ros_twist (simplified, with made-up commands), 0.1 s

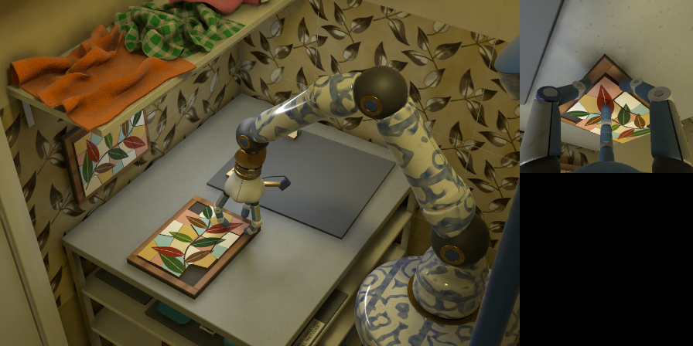R 541 56 40, 11 9 -99, -21 98 7, 47, tips 0 -32 147, 26 15 146, -27 16 147. Base. Camera -162 1028 1206, 42 -63 -65, -84 -55 -1

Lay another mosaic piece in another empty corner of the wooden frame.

twist: {linear: {x: 0.005, y: -0.020, z: 0.047}, angular: {x: 0.00, y: -0.01, z: -0.04}}
gripper: {position: 0.051}
thumb: {thumb_x: 0.000, thumb_y: 0.000, thumb_z: 0.000}
index: {index_x: 0.012, index_y: 0.010, index_z: 0.000}
middle: {middle_x: -0.009, middle_y: 0.004, middle_z: -0.005}
cmd_vel: {linear: {x: 0.000, y: 0.000}, angular: {z: 0.00}}
